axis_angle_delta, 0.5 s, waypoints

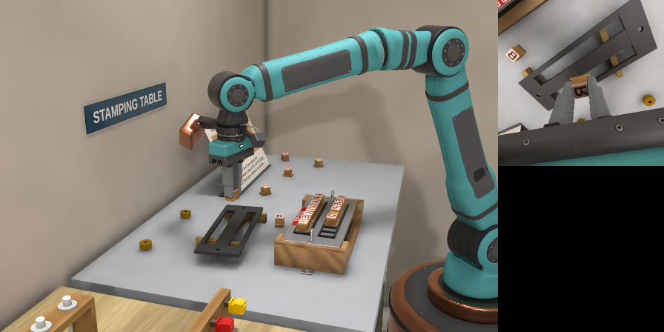R 768 293 123, 0 -1 -100, 54 84 0, 20. Camera 714 1428 527, 1 -96 -29, -100 -1 -1

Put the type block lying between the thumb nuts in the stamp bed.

position: -11.7 4.1 0.7; rotation: 0.01 0.01 1.00 66.4; gripper: 1.4
